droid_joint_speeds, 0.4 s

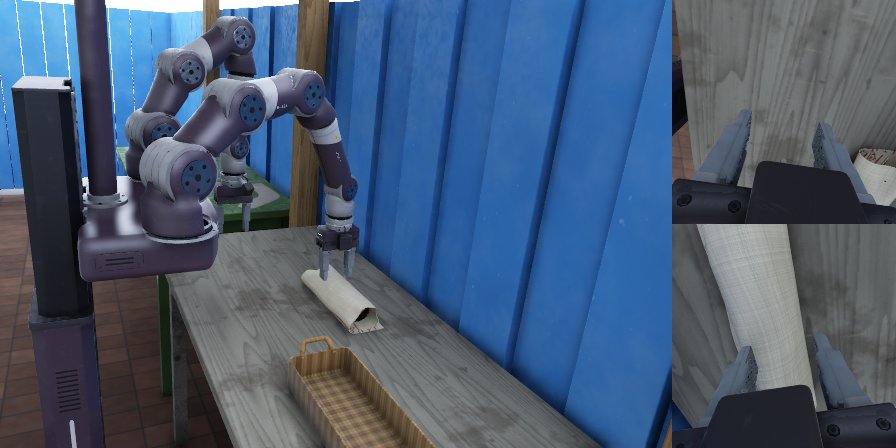R joints -24 48 22 82 0 27 114, 463 -7 99, 2 1 -100, -100 -2 -2, 56. L joints 18 27 20 139 0 -6 72, 266 257 146, 0 0 -100, 100 1 0, 60. Torso joints 775. Base. Camera -75 -1128 653, 40 86 -32, 91 -40 7

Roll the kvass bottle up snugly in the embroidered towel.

[-0.08, -0.21, 0.15, 0.29, 0.01, -0.23, 0.07, 0.40, 0.00, 0.00, 0.00, 0.00, 0.00, 0.00, 0.00, 0.36, 0.000, 0.000, 0.000, 0.000]
